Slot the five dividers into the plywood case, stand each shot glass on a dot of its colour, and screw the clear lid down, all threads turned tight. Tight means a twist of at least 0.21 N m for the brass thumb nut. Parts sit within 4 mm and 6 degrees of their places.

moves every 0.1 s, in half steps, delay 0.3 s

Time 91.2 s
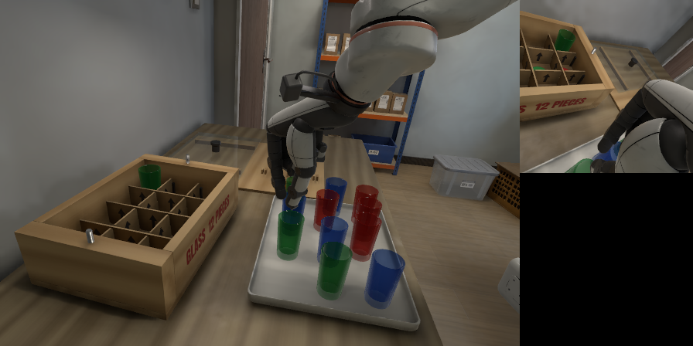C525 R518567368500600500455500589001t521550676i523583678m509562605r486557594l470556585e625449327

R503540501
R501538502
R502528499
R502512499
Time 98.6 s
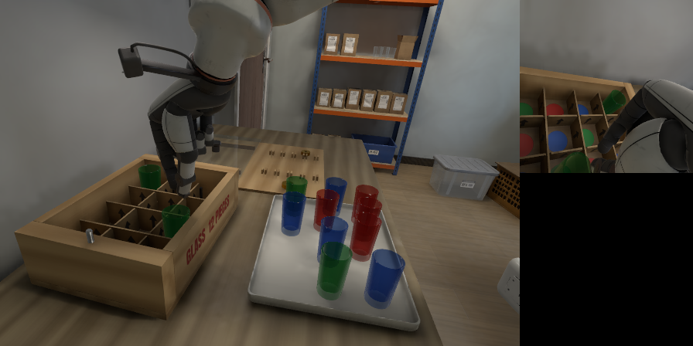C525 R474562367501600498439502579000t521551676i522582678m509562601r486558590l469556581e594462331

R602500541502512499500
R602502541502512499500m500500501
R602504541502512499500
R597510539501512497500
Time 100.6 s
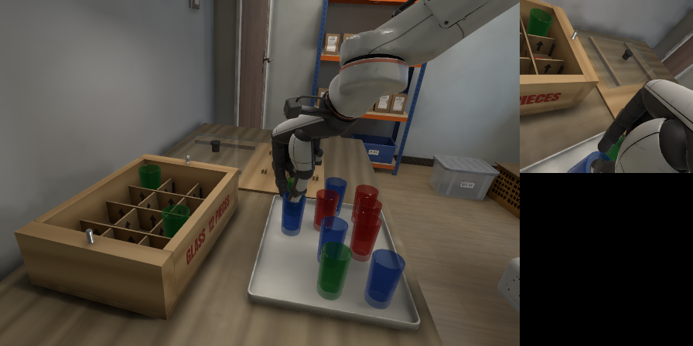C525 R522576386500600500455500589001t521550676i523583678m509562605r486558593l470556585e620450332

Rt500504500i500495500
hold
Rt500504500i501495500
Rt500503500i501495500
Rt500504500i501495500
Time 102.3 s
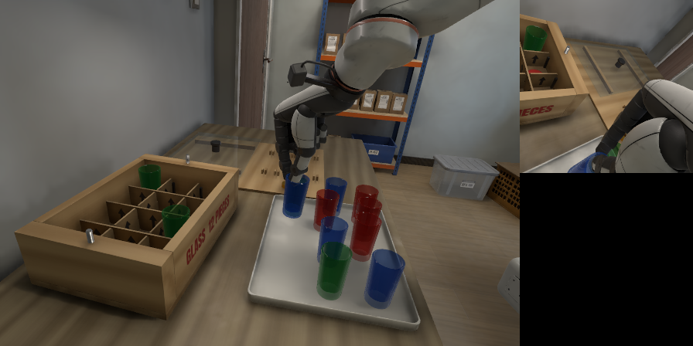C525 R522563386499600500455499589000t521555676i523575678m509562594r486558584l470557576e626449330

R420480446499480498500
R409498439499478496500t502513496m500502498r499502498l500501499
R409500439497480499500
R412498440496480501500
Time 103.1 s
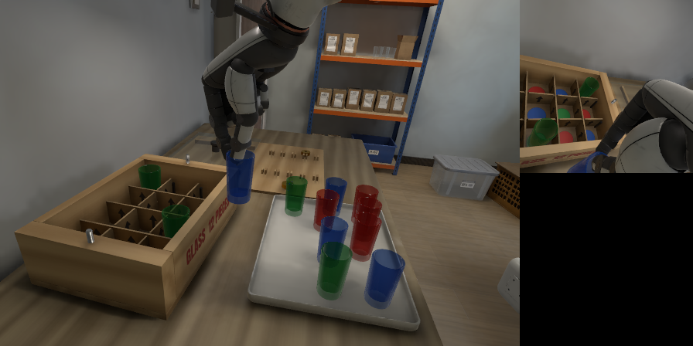C525 R494548368503600499437502578000t521555676i523575678m509564589r485560580l469559572e615452329

R416500445496480501500
R436510457496484501500
R456518470499490503500
R479512485
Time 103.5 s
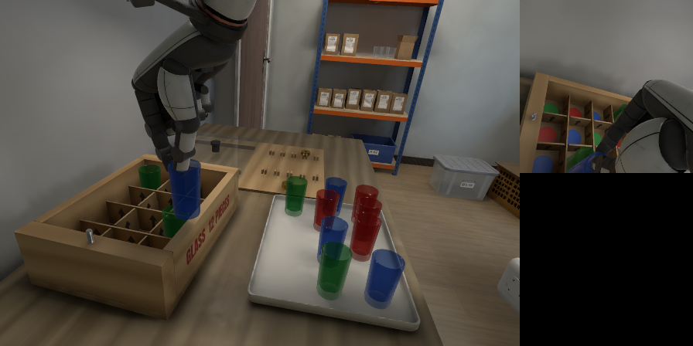C525 R472549353505600498424505565000t521555676i523575678m509564589r485560580l469559572e600458328

R495504498499498503500
R501498504
R503498503499500503500
hold
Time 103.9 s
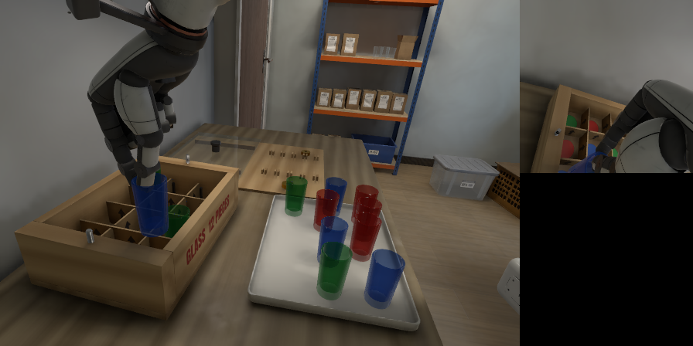C525 R463552347505600498420506560000t521555676i523575678m509564589r485560580l469559572e591463327

hold
R499520503
R497546503
R499566503
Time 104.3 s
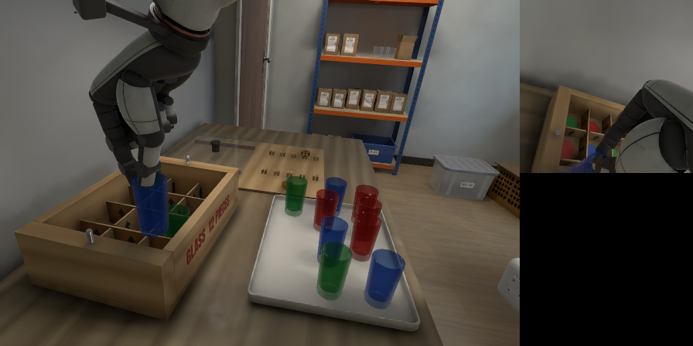C525 R463552347504600497420505559000t521555676i523575678m509564589r485560580l469559572e592463328

R501568502
R504566500
R502554499
R502538499
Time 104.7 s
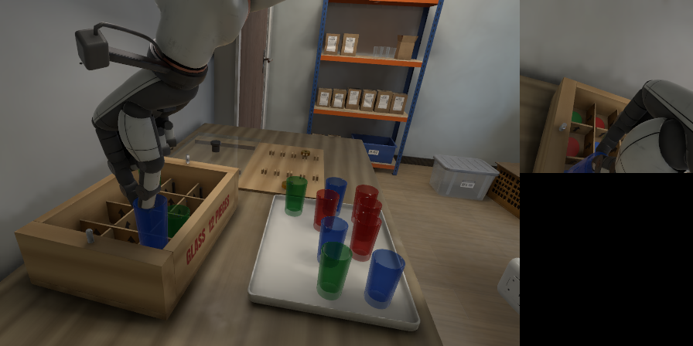C525 R463561348504600497420505559000t521555676i523575678m509564589r485560580l469559572e589465328

R502524499
R503510501
R503502501
hold
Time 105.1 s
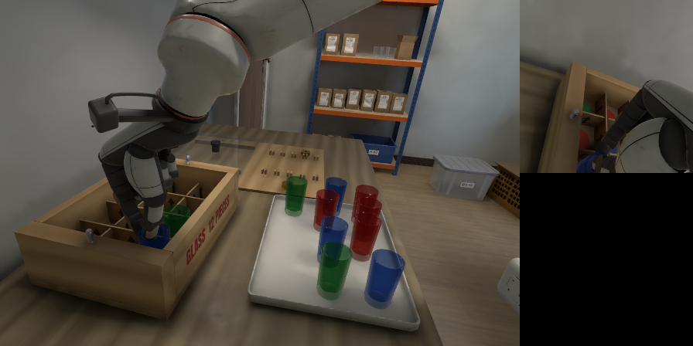C525 R463574348504600497419505559000t521555676i523575678m509564589r485560580l469559572e586467328

hold
Rt501507498i501494498
Rt499500500i500499500
Rt500499500i500501500
Rt500498500i500501500
Rt500498500i500502500
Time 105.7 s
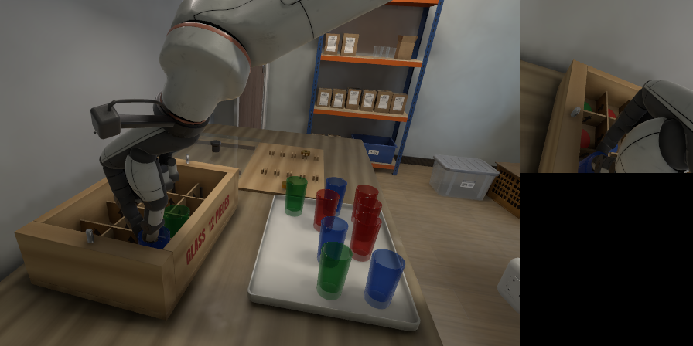C525 R463575348504600497419505559000t521555676i523575678m509564589r485560580l469559572e585468328

hold
Rt500499500i499502500
hold
Ri500501500
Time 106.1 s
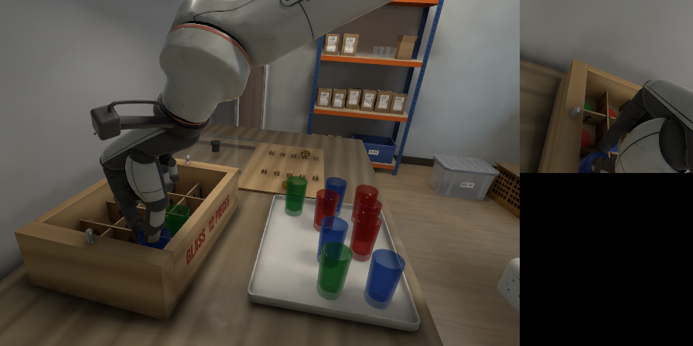C525 R463575348504600497420505559000t521552676i523577678m509565589r485560580l469559572e585468328

hold
R502484499r501500500l499500500
R502460499
R512440504500502500500i499503500m500498504r501499502l500498503
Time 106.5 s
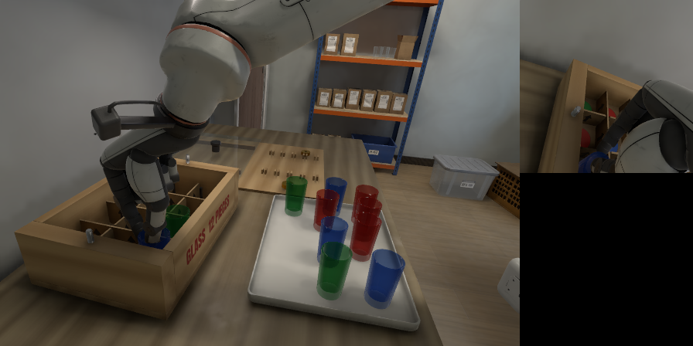C525 R463575348504600497419505559000t521552676i523578678m509565589r485560580l469559572e585468328

R533430513503508501500m500499505r500499505l501499504
R557444525505514502500t500499500i499504500m500498510r499499505l502497508
R580470533507520502500t500498500m500500507r499498509l501499505
R592494537506524500500i500502500m499501506l500501504
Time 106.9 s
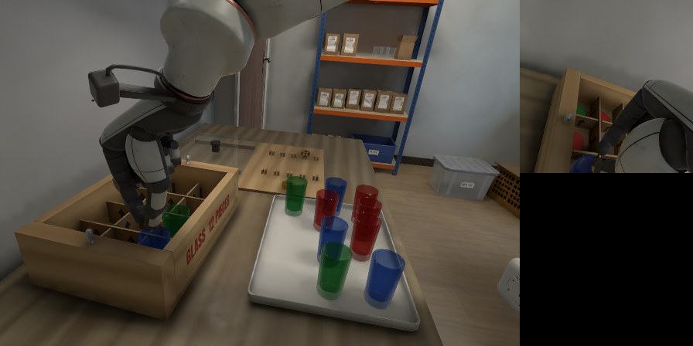C525 R465566348504600497420505560000t521552676i523579678m509563591r487559581l468558574e588465328

R597502539507524502500m499500503r500499507l501500502
R597502539509524501500m500500503r500500503l501500502
R599502538509524501500m500500503r500500502l501500502
R597500539507524502500m500500503r500500501l500500502
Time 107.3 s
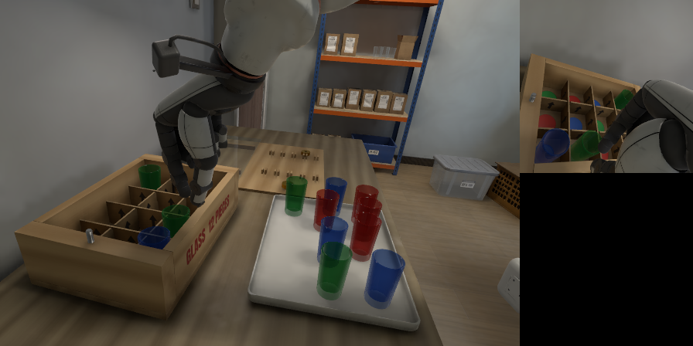C525 R482560356501600501431500572001t521550676i523582678m509563600r486557590l469557581e602457327

R597500539507526502500
R599500538507526502500m500499502l500499501
R600502540507524502500l501499501
R598502541508524503500
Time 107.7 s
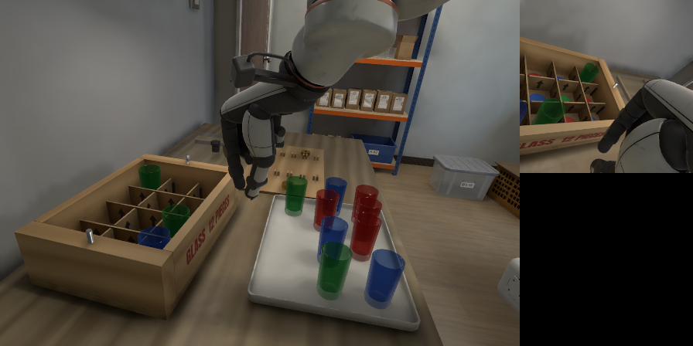C525 R503560364498600506445494583001t521550676i523583678m509563604r486557593l469557583e616451327

R597502539508524503500
R596504537507524502500
R595510538507524502500
R575520531505520502500
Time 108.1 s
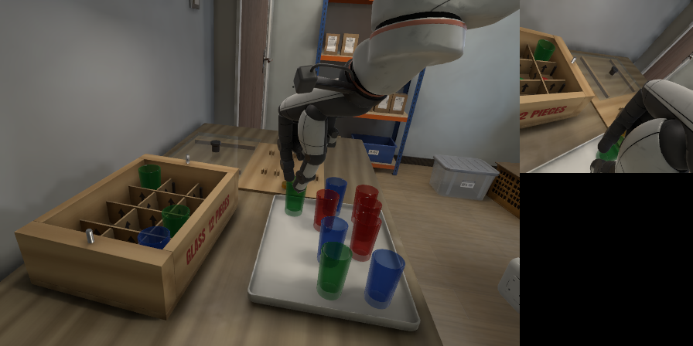C525 R524560373496599512461488591001t521550676i523583678m509562605r486557594l470556584e631448326

R546536518503514501500
R518534508
R505520502
hold
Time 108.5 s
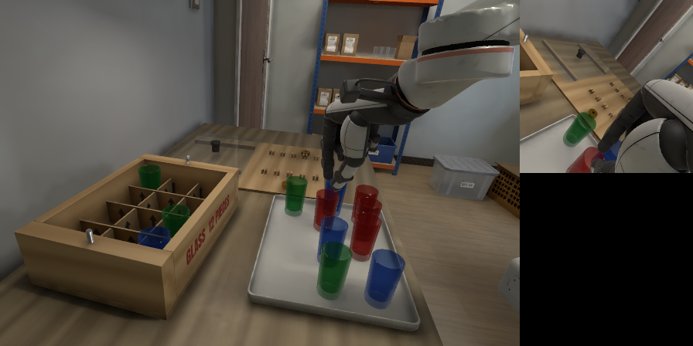C525 R541563380495599516476483596001t521550676i523583678m509562605r486557594l470556584e642447325

R502500499502500499500
hold
hold
R501518502
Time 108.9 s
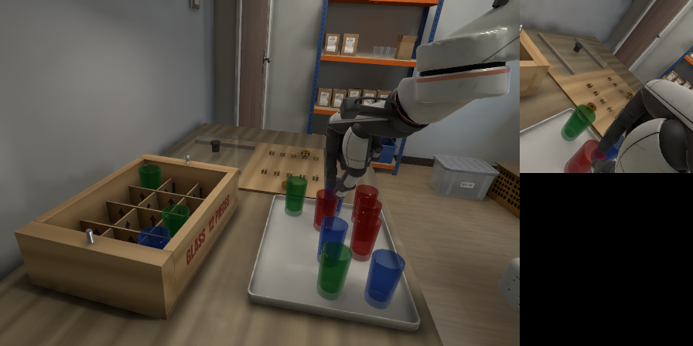C525 R543567380496599516477483596001t521550676i523583678m509562605r486557594l470556584e639447325

R498538501
R498544501
R500534500
R502518499
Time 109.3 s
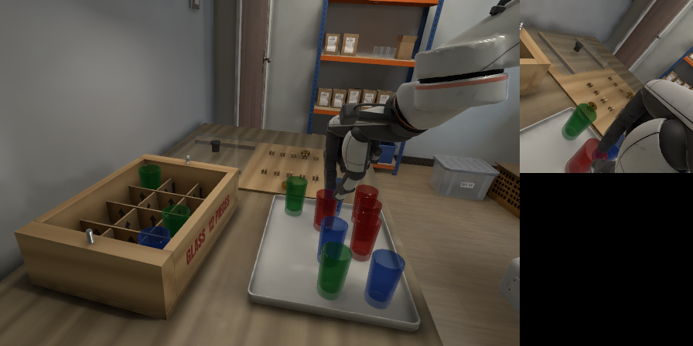C525 R543569381496598517477482596001t521550676i523583678m509562605r486557594l470556584e638447325

hold
hold
hold
Rt500503501i500496501
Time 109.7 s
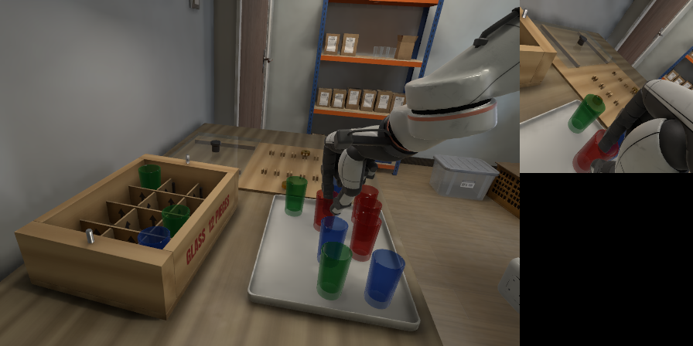C525 R543576381496598517477483596001t521550676i523583678m509562605r486557594l470556584e632448326

hold
Rt500504500i500495500
Rt500506500i501493500
R501488502
R501464502t500505500i500497500
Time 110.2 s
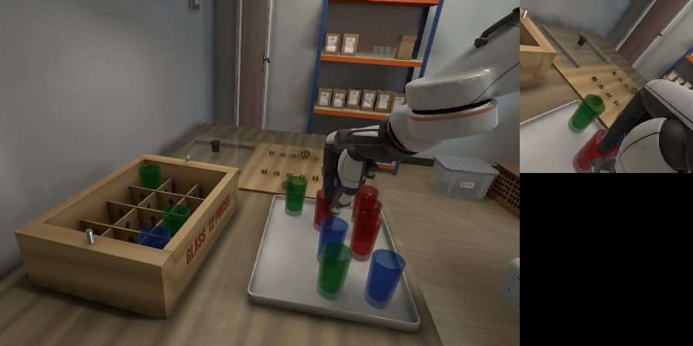C525 R543576380496598517477483596000t521552677i523580679m509562605r486557594l470556584e632448326

R502436499t501504498i501495498m500500499
R502412499t502509496i502488495m500500496r500501497l500500497
R494402500t502514494i503484493m500499495r500500496l501500496
R479406502500498500500t502515495m500500495r500500496l501501496
